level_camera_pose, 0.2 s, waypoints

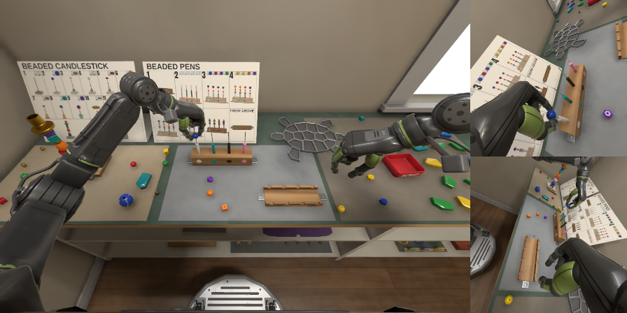R 278 396 280, -1 100 -2, -94 0 35, 12, tips 15 28 124, 15 66 126, 6 44 74, -10 40 66, -21 39 59. L -131 431 453, 0 100 0, -77 0 -64, 8, tips 15 -30 124, 15 -62 125, 6 -45 64, -10 -41 58, -22 -41 52. Base. Head 0 50. Camera 566, 0 77 64, 100 0 0
R570599320499600498406500535012t500500500i500500500m500500500r500500500l500500500 L467608363500600500423500436008t500500500i500500500m500500500r500500500l500500500 B500500500 E500500

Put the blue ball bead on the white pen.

R569599320499600498406500535012i500499500l501500499 L467612363500600500423500436000t501494498i501507498l501500500
